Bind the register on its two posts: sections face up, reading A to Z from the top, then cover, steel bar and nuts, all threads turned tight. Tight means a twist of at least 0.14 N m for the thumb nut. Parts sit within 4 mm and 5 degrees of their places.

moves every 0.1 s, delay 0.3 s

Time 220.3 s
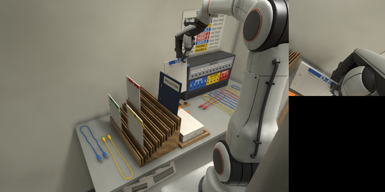C532 R549586473503600499447502585000t521555676i533575678m509576677r486560579l469560572e565517345

R497534501500494501500
R499525499500497501500
R499512498500499500500
R500505498
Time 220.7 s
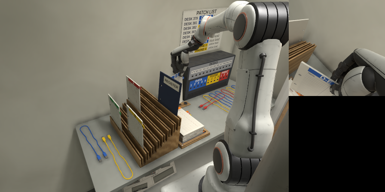C532 R547604476503600498431504572000t521555676i533575678m509576677r486560579l469560572e566519354

hold
hold
Rt502522492i498490496m499491496
R500503499499500501500t501509497i499496498m500496498
R501505500495500505500t500499500i500501500m500501500
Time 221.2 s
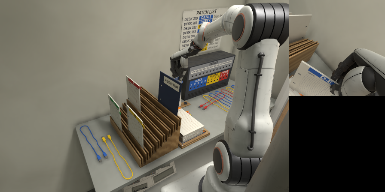C532 R547608476503600498430504571000t521555676i533575678m509576677r486560579l469560572e566520357

R503508501489501510500t500499500m500501500
R506512502483501515500t500498500i500502500m500502500
R507513504479501519500t500498500i500502500m500502500
R508514505477501521500t500497500i500504500m500504500
R507516504478502522500r500500501l500500501
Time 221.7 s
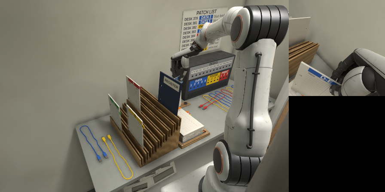C532 R547610476496599490430504571003t521553676i534577678m509578677r486560579l469560572e568522362

R507518503477502522500t500499500i500503500r500499502l500499502
R506519502477502522500i500502500r500500504l501498505
R506522502477502522500t501500500r500500505l501497504
R505524501477503522500m500501500r500500504l501498505
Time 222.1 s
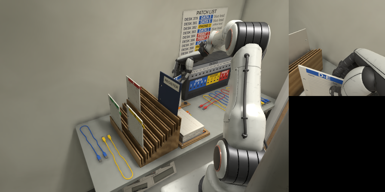C532 R549615476468586460429507571010t521550676i534581678m509581677r486560579l469560572e576535383

R505525501478503521500
R504525500479502521500t500502500i500497500m500498500r500497509l501499507
R503522499482501518500t500504500i500495500m500496500
R501517498486501513500t500504500i500495500
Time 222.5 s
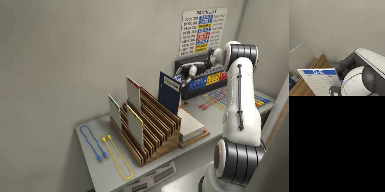C532 R550622477444554437429508570011t521550676i534583678m509582677r486560585l469557578e585557401

R500508498492501507500t500504500i500495500m500496500
Rt500501500i500499500m500496500
R499498499t500499500m500496500
R499498499t500506498i499496498m500499499r500500499
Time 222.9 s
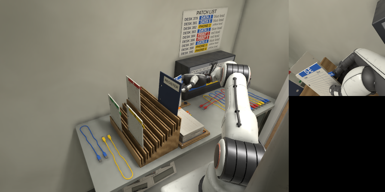C532 R551630477434521428428509569004t521553676i534579678m509579677r486557594l470556584e590578409

R502494498498501498500t502518494i498491497m499495497r500501497l500500497
R507492496494502495500t503528490i497486495m499491495r500500496l501500496
R512493492488504489500t504528489i497486495m499488494r500500496l501501496
R515499489483506484500r500500496l501501496
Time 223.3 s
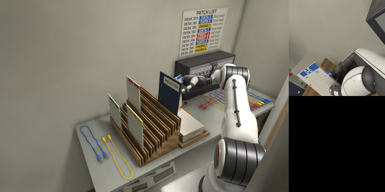C532 R551630477433518428428509569003t521553677i534577678m509576678r486557594l470556584e590580410

R515502486480506481500r500500496l501501497
R514506485479506480500m499488494r500501496l500501497
R512509484479506480500r499501496l500501497
R511510483479506481500
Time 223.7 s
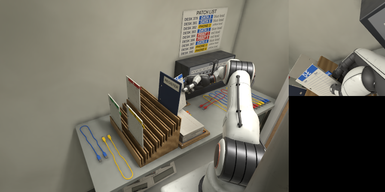C532 R556629474431516429436532570000t521556676i534576678m509577677r486557588l470557579e592571406

R510512482479506480500r499501496l500501497
R510513482478506479500
R509513482479506480500r500502497l500501498
R508514482479506481500
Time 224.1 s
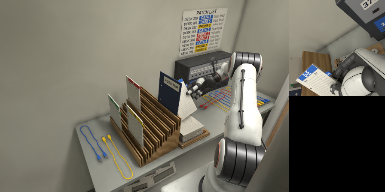C532 R562633468428514432458569559000t521556676i534576678m509577677r486558584l470558576e592562401

R508514481478506480500
R508514482479505481500i496486494r499502499l500500499
R506511486484503485500
R504508490488502489500
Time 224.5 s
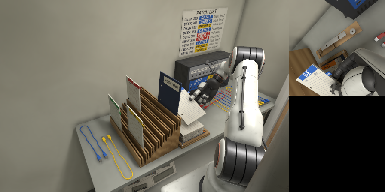C532 R566639461425515436489593534000t521556676i534576678m509577677r486559580l469559573e590556399

R502503494493501494500
R500500497
hold
hold
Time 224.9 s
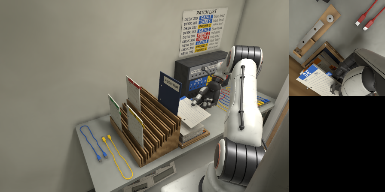C532 R570645455423517438515598510000t521556676i533576678m509577677r485561579l468559572e588556399

hold
hold
R499499498
R498498497
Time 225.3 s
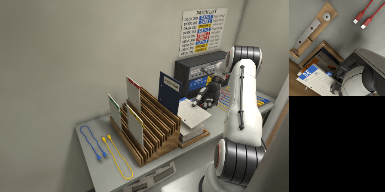C532 R570645455424517438516598508000t521556676i533576678m509577677r485561579l468559572e588556399

hold
hold
hold
R497493497498502500500
R492488494497504501500
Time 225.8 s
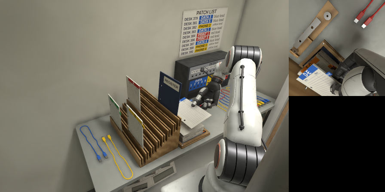C532 R569645454424517437516598508000t521556676i533576678m509577677r485561579l468559572e587556399

R485492491497504502500
R481501488497502504500
R485508490
R492510495
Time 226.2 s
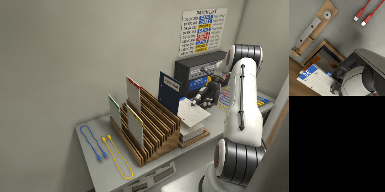C532 R568642453422516439516599505000t520556676i533576678m509577677r485561579l468559572e587554398

R496510498
R498509498
R500506498501500498500
R501504499502500496500
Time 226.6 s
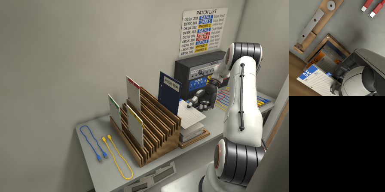C532 R562645450420511440512599502000t520556676i533576678m509577677r485561579l468559572e586553397

R500501499502500497500
hold
hold
R498500499503500495500
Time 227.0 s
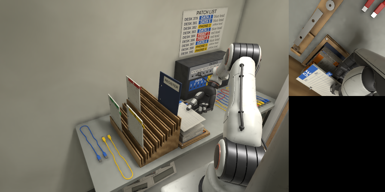C532 R562648450421514440515599503000t520556676i533576678m509577677r485561579l468559572e585553398

R497500499505500492500t504520493i498489496m499491496
R497499499503500494500t501507498i500496499m500497499
Rt500499500i500501500m500501500
Rm500502500
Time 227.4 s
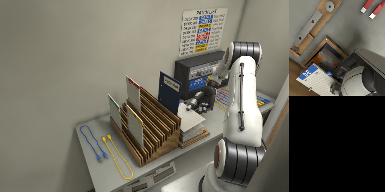C532 R561649450422519441519598506000t520556676i533576678m508576677r485561579l468559572e584551396

Rt500499500i499502500m500503500
Rt500499499i500503500m500504500
Rt500497499i500504499m500506500
Ri500503500m500507501
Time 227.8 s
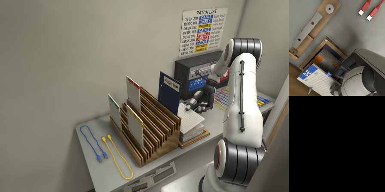C532 R561649450423524442524597509003t520553677i533577678m508577677r485561579l468559572e582548395

Rt500499500
Rm501508502
Rm501508503
Rm501509503r501500500l499500500
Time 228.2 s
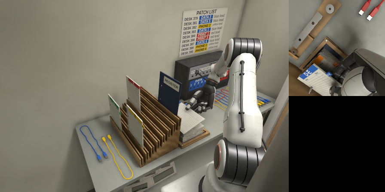C532 R561649450423525442524597509008t520550676i532581678m508578675r485561579l468559572e582548395

hold
Rm501510504
hold
R500502499501500500500m501511504r499500500l501500500
R505502501503500496500
R510503504504500492500m500511504
R515504507506499489500m500511504
R517504508507499488500m500504501
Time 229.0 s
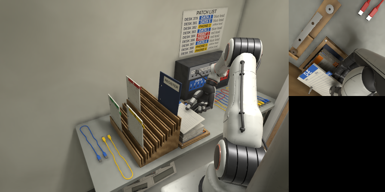C532 R561649450423525442525596509009t520550676i532581678m509579676r486561579l467559572e582547394

R519499509506500490500m500498499
R520494509504500493500i500499499m500493497
R514482506503500495500t501500500i500501499m500494498r500497504l502497503
R504469502502500496500i501502500r500497509l501499504
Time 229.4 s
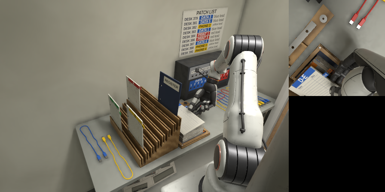C532 R568652454429543444540590518014t520550676i533582678m509590680r485561579l468559572e581544391

R489453497503500495500r500500507l502498508
R478444494505500493500r500499504l501499505
R473438492506500492500t500499501r500500503
R472436491505499492500r500500503l500500502
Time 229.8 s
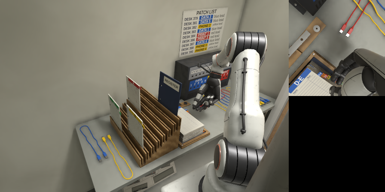C532 R573644457431550447546586521011t521550676i533582678m509583678r486558584l469557575e580541389

R472436492505499492500r500500503l500500502
R471436492505499492500r500500503l501500502
R467438490505499492500l501500502
R462439489506499491500r500499502l501500502
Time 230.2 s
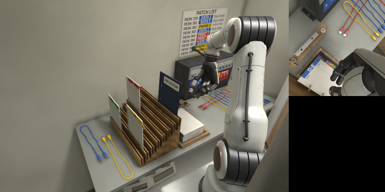C532 R563620454438562452556578528012t521550677i533583678m509583678r486558590l469556580e572528372

R457446487507499490500
R451452485508499489500l500499501
R443460483509499487500
R438469481509499486500
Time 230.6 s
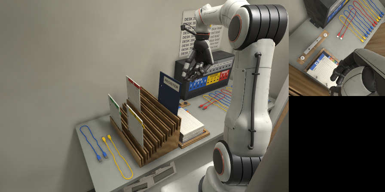C532 R550593450447575459566566536012t521550677i533583678m509583678r486558593l470556583e565520357

R436480480509499487500
R435488480509500487500
R433495479509500487500
R432500479509499487500
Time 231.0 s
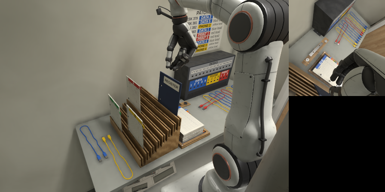C532 R527576444464589471577546544012t521550677i533583678m509583677r486557594l469555584e559517346

R431504479509499486500
R434508480509500487500
R437517481509500488500
R443525484508499489500
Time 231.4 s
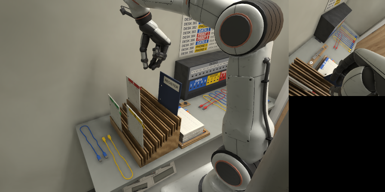C532 R500574435484598486584521550012t521550677i533583678m509583677r486557594l469555584e551518345

R454536488506499491500
R466544493505500493500
R478550497503500496500
R488550500501500498500
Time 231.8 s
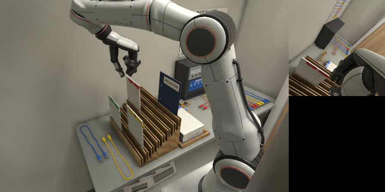C532 R474580427504600501586496551012t521550677i533583678m509583677r486557594l469555584e532524349

R497540502
R501529502500499501500
R502515501
hold
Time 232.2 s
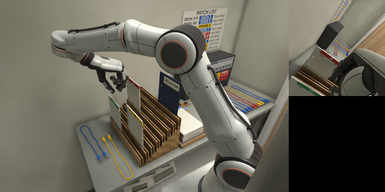C532 R463600426513599507585486550012t521550677i533583678m509583677r486557594l469555584e520531352

hold
hold
hold
hold
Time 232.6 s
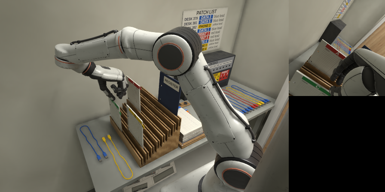C532 R463609426512599507585486551012t521550677i533583678m509583677r486557594l469555584e519532352

R503499500
R504499501
hold
hold
R501501499
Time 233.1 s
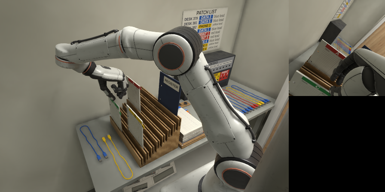C532 R463609427512599507585486551012t521550677i533583678m509583677r486557594l469555584e519532352

R500510499
R500519498
R500522498
R500521498
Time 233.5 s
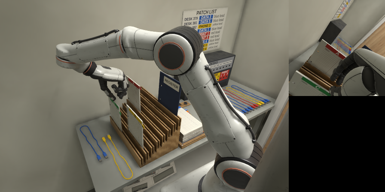C532 R463609427512599507585486551012t521550677i533583678m509583677r486557594l469555584e520532352

R500517499
R500514498t500504500i500498500m500498500
R501507499t500506500i500495500m500496500
Rt500506500m500496500
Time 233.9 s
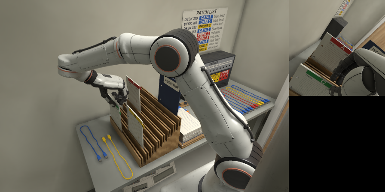C532 R463619426512599507585486551012t521550677i533583678m509583677r486557594l469555584e518533353

Rt500505500i500495500m500496500
Rt500501500m500495500
Rt501506498i499497499m500498499
Rt502518494i498493497m499495497r500501497l501501497
